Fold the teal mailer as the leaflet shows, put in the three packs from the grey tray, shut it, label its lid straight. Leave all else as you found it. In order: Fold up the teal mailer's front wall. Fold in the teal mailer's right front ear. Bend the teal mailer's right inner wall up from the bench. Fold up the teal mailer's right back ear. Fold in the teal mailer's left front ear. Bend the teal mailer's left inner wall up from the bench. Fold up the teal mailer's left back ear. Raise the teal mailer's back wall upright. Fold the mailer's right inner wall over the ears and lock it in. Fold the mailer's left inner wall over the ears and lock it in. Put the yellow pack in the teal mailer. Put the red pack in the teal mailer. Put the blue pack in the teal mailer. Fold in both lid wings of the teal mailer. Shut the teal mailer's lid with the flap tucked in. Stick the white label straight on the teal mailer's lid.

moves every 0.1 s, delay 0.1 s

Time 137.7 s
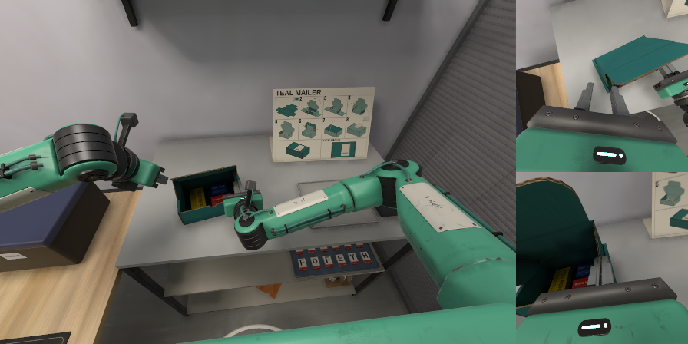C546 R483632364476526593597504523002e584594332 L434598343503585552594515469036e350569276 E494546

L509485516491515505500
L511486516491516505513
L511490516492516505500
L512494518492516505512
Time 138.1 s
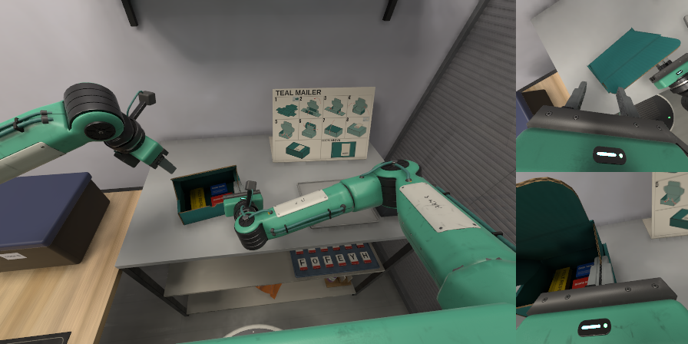C546 R483632364476526593597504523002e584594332 L437592350508592538583516446061e355565285 E494546

L513499518492516506500e519493525
L514503517491516506512
L514506515491515505500
L514509514492515505512
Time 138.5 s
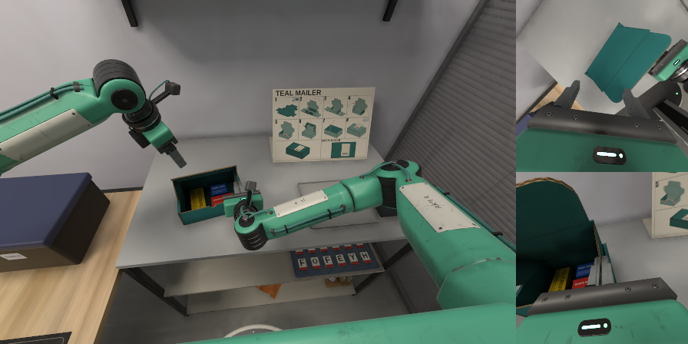C546 R483632364476526593597504523002e584594331 L442592358508597524566513426085e363563296 E494546

L513510514492515505500
L513510514492516505513
L513511514492516505500
L513511514492515505500
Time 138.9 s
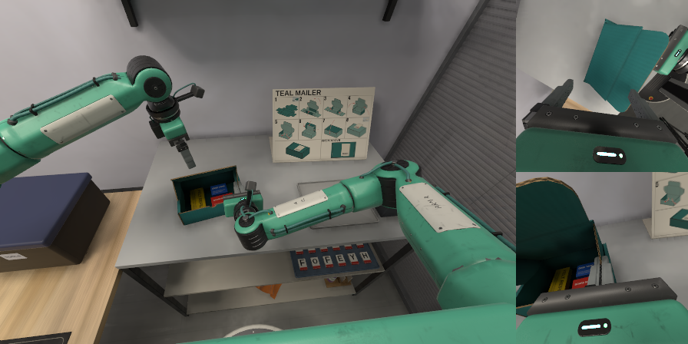C546 R483632364476526593597504524002e584594331 L448596364505599509546506412110e373563305 E494546

L513515502494511504500
L512522483
L508523476
L504520483500500500495
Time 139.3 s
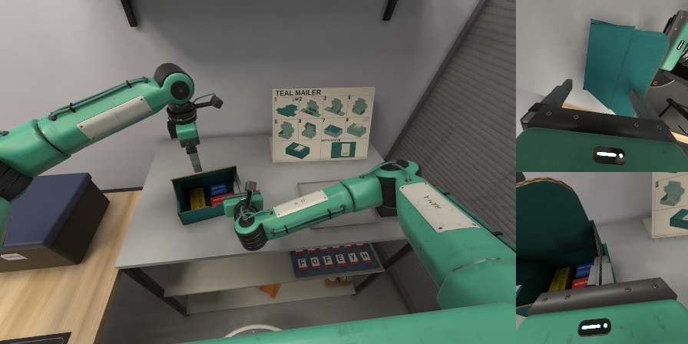C546 R482632364476526593597504524002e583594331 L453604365500600500531500405110e380565310 E494546

L503519490
L502520494500500500483
L502519495496500498500
L501516495489500496486e504507502
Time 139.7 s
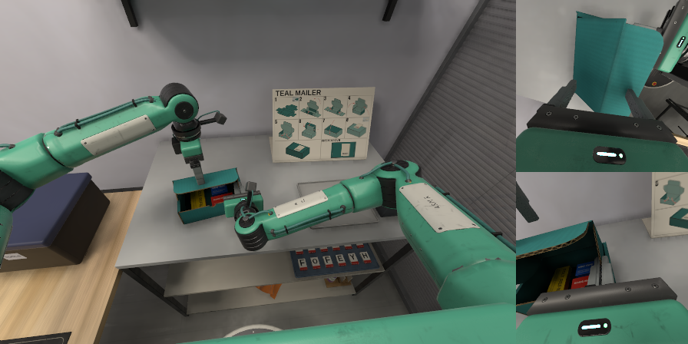C546 R483633364477527593597504523002e583594331 L455612360500600499531499405091e378570309 E494546

L502515494484500495500e508510504
L502514495483499495486e510512505
L501513497493499498500
L499511501507499503500
